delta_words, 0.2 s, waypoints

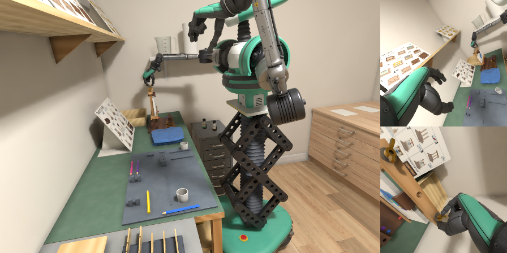R -324 246 1675, 0 88 47, -98 10 -18, 7, tips 15 31 125, 15 62 126, 6 44 75, -10 40 66, -21 39 59. L 40 -10 757, -37 87 33, 63 49 -59, 57, tips 15 -11 124, 23 -83 126, 6 -82 126, -10 -40 66, -21 -39 59. Base. Camera 1315, -3 34 94, 100 8 0

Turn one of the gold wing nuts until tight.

R right 2 up 1 away 1 ccw 2 close 1t500501500i501499500m500501500r500500500l501500499 L right 3 away 1 tipaway 0 open 1t500499500i501500500r500500500l500500500 B500500500
